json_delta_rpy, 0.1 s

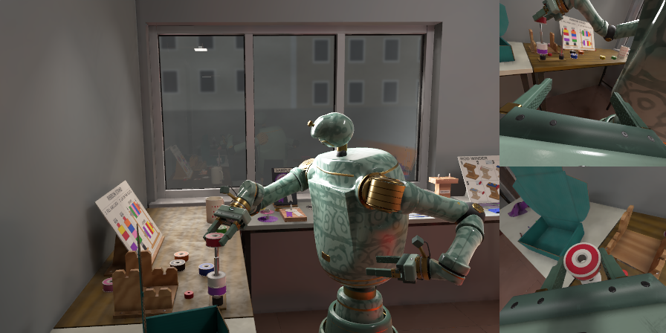R 612 117 1034, 72 43 -54, 51 -86 0, 59. L 149 285 943, 62 -77 -15, -78 -63 -4, 110. Base. Camera 875 1219 1419, -32 -94 -14, -94 33 -2

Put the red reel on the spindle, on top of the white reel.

{"right": {"position": {"x": 0.2, "y": 0.1, "z": -12.6}, "grip": 0.50}}
